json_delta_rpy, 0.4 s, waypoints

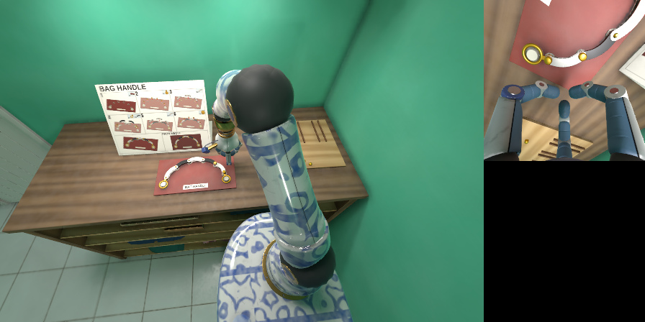R 476 152 67, 1 1 -100, 100 1 1, 17, tips 0 -17 132, 14 8 132, -15 8 132. Base. Head -6 56. Camera 11 144 711, 56 -6 -82, -10 -99 0

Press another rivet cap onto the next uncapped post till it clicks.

{"arm": {"position": {"x": -7.4, "y": -153.6, "z": 1.3}, "rotation": {"roll": -0.5, "pitch": 0.6, "yaw": 1.8}, "thumb": {"thumb_x": 0.0, "thumb_y": 0.0, "thumb_z": 0.3}, "index": {"index_x": 0.1, "index_y": 0.3, "index_z": 0.0}, "middle": {"middle_x": -0.2, "middle_y": 0.2, "middle_z": 0.0}}}
